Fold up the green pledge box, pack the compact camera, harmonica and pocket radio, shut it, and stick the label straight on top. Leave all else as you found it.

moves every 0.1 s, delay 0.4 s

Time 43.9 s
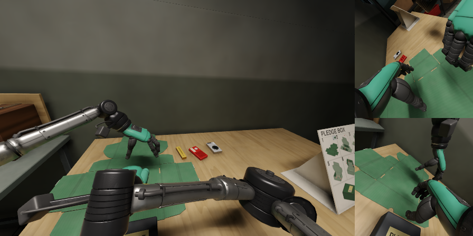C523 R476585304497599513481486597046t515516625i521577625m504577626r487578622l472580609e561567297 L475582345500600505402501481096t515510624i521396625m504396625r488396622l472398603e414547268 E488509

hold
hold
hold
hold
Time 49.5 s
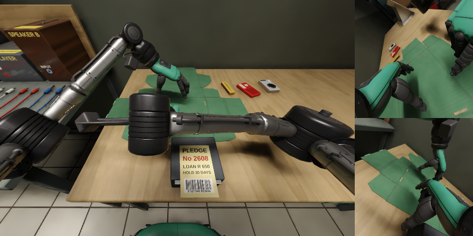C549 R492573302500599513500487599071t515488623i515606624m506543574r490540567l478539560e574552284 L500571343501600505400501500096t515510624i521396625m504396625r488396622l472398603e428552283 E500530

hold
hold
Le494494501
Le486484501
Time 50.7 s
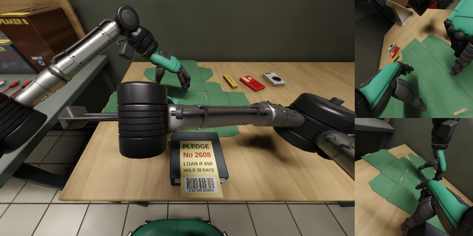C550 R492569300500599514500486599071t515488623i515606624m506543574r490540567l478539560e573548285 L500566340501600505400501501096t515510624i521396625m504396625r488396622l472398603e422544283 E500530

L499499500
L499499500e499492499
hold
hold
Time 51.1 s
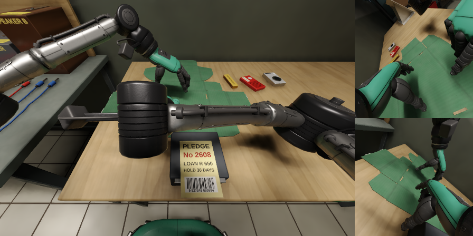C550 R492569300500599514500486599071t515488623i515606624m506543574r490540567l478539560e573548285 L500566340500600505400500501096t515510624i521396625m504396625r488396622l472398603e418532282 E500530

hold
R500503499t501510502i500495502 L501502500500500499500
R501507499t501515501i500489502e503496501 L501505500
R501509499t500514499i500489502e505493501 L501508500
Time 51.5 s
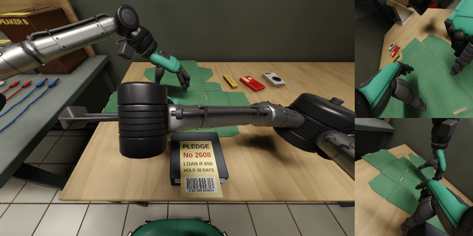C550 R492569300500599514500486599071t515488623i515606624m506543574r490540567l478539560e573548285 L500566340501600505400501501096t515510624i521396625m504396625r488396622l472398603e417527282 E500530

R501509500t500510494i500488497e504493501 L501508500
R501508500t500510488i500490492e503494500 L502507499
R501508500t501511484i500490487e503495500 L502508499
R501507500t500505491i501490485e503494500 L501507500
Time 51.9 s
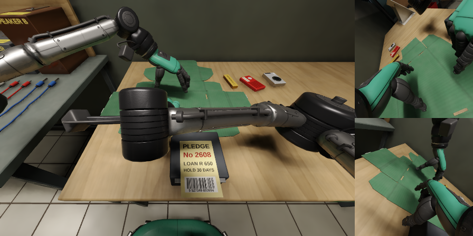C551 R493571300500599514501486599055t516500625i515597626m506543574r490540567l478539560e574547285 L500568340502600505400502501096t515510624i521396625m504396625r488396622l472398603e417528281 E500530

R501506499t500504493i500496492e502494500 L501507500
R501506499i501497495e502493500 L501506500
R500506499t500505499i500497501m500500499r500500499l501500499e501493501 L501506500
R500505500t500501500i500499499m500501500e501493501 L501505500
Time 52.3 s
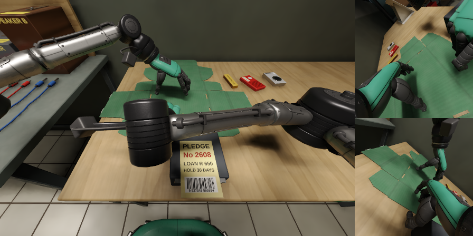C551 R493574300500599514501486599033t516514611i515582615m506543574r490540567l478539560e576545285 L501571340502600505400502501096t515510624i521396625m504396625r488396622l472398603e417529282 E500530

R501504500i500500499e501494500 L501505499
R501504500e501496499 L501504499
R501503499 L500504499
R501502500t500499500 L500502500
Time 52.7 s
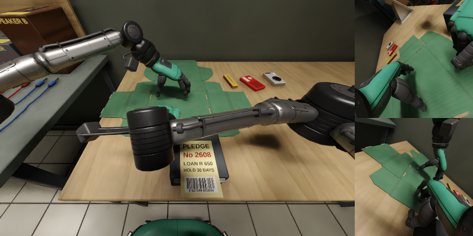C551 R493577299500599514500486599027t516518607i516577609m506543574r490540566l479539560e577542286 L501574340502600505400502501096t515510624i521396625m504396625r488396622l472398603e418531282 E500530

R500501500m500499500
hold
hold
hold
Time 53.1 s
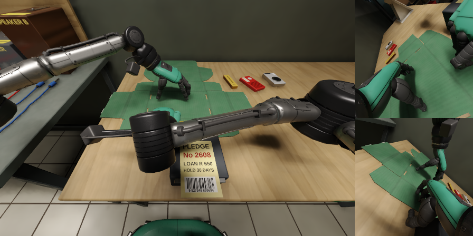C550 R493579300500599514500486599028t516517607i516577608m506544574r490540566l479539559e577541286 L501576340502600505400502501096t515510624i521396625m504396625r488396622l472398603e418532282 E500530

hold
L500501500
L500504500
L500506500
L500507499
L500507499
L500507500
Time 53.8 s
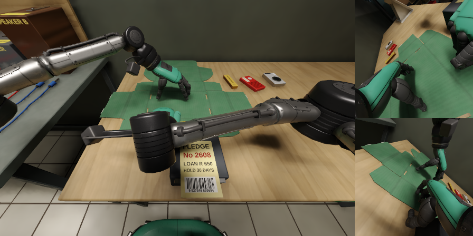C550 R493579300500599514500486599028t516517607i516577608m506543574r490540566l479539559e577541286 L501576340502600505400502501096t515510624i521396625m504396625r488396622l472398603e418532282 E500530

L500509500
L500512500
L499514500
L499516500
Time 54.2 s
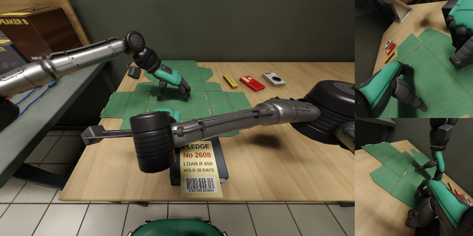C550 R493579300500599514500486599028t516517607i516577608m506543574r490540566l479539559e577541286 L501578340502600505400502501096t515510624i521396625m504396625r488396622l472398603e418533282 E500530

L499518500
Lm500499502
L498519500t501497501
Lt501496501m500498502
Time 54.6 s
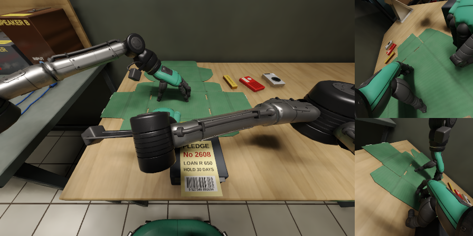C550 R493579300500599514500486599028t516517607i516577608m506543574r490540566l479539559e577541286 L502579341503600506400503500096t515511623i521396625m504397624r488396622l472398603e418534282 E500530

Lm500498502
Lt502495502
Lt502494502m500497502
hold
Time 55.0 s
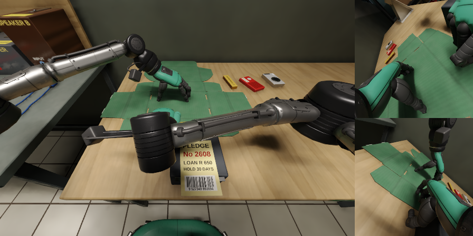C550 R493579300500599514500486599028t516517607i516577608m506543574r490540566l479539559e577541287 L502579341504600507400504500096t514512623i521397625m504397624r488396622l472398603e417534283 E500530

R500502502 L499520501t502494502
R500504502 Lt502494502
R501504502 Lt502493502m500497502
R501504503 Lt501494502i500502501m500500501
R500504503 Lt501491502i500504501m500502500
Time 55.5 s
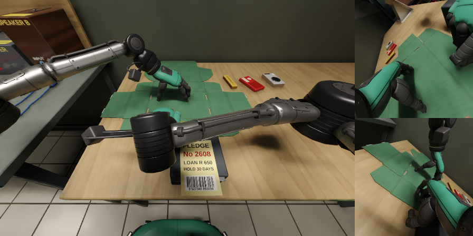C550 R493579300500599514500486599028t516517607i516577608m506543574r490540566l479539559e578541287 L502579341504600507400504500096t514512623i521396625m504397625r488396622l472398603e417534282 E500530

R500504503 Lt501488503i500505501
R500504502 Lt501489503
R500504502 L498520500t501490503i500502501m500501502
R500504502 Lt501492503i500501501m500500502
